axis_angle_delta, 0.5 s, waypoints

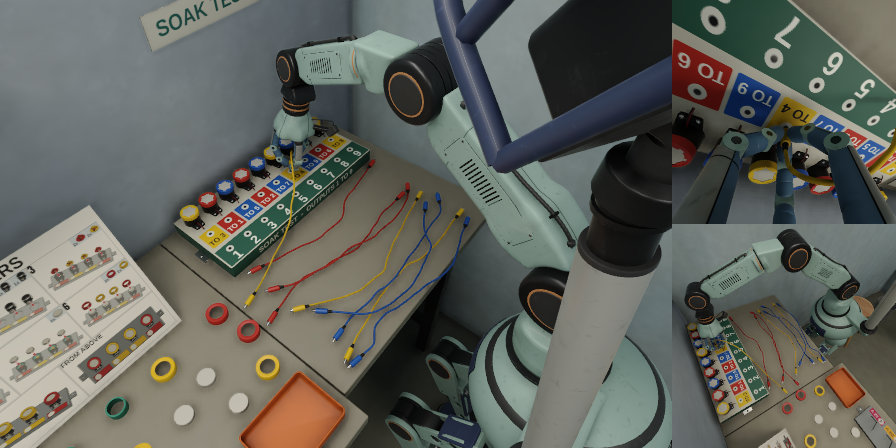R 619 -59 60, 8 15 -98, -1 99 15, 5, tips 0 -8 146, 9 7 144, -9 6 144. Base. Camera -1 489 781, 43 -49 -76, -77 -64 -3

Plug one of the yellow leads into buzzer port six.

position: 0.1 0.1 -0.2; gripper: 2.3; thumb: 0.0 2.5 -1.7; index: -2.6 -1.8 -2.2; middle: 2.9 -1.6 -2.4
base: 0.0 0.0 0.0
